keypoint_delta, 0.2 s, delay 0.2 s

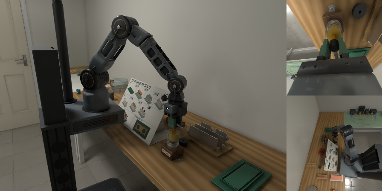R 150 381 748, 0 100 -1, 81 0 58, 25. Base. Camera 1364, 1 31 95, 100 -2 0

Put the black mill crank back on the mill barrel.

R500500501481500486519500513 B500500500
